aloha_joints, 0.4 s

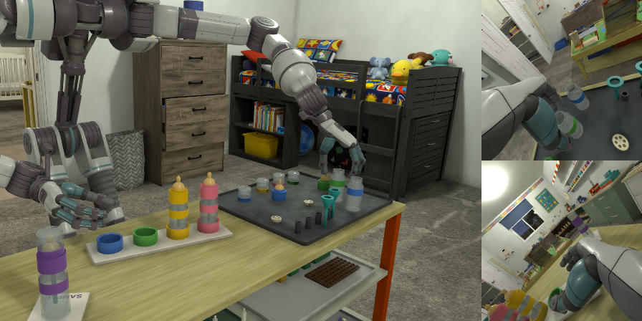R joints 32 67 -69 122 119 52 16, 531 -216 98, 64 73 -25, 75 -66 -1, 73, tips 21 11 153, 30 104 154, 6 104 155. L joints 105 66 -112 94 45 -46 75, 747 505 109, -1 1 -100, -93 -38 0, 68, tips 21 -14 153, 30 -102 155, 6 -102 155. Torso joints 499. Base. Camera 1442 -705 509, -66 70 -27, 72 69 4
[1.824, 1.160, -1.946, 1.633, 0.789, -0.804, 1.306, 0.57, 0.021, -0.014, 0.153, 0.030, -0.102, 0.155, 0.006, -0.102, 0.155, 0.553, 1.162, -1.197, 2.135, 2.072, 0.901, 0.276, 0.61, 0.021, 0.011, 0.153, 0.030, 0.104, 0.154, 0.006, 0.104, 0.155, 0.499, 0.000, 0.000, 0.000]

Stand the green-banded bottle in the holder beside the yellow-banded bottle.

[1.766, 1.131, -1.950, 1.593, 0.739, -0.763, 1.357, 0.57, 0.022, -0.014, 0.153, 0.030, -0.102, 0.155, 0.006, -0.103, 0.155, 0.552, 1.161, -1.198, 2.131, 2.070, 0.900, 0.279, 0.61, 0.021, 0.012, 0.153, 0.030, 0.105, 0.154, 0.006, 0.104, 0.155, 0.501, 0.000, 0.000, 0.000]
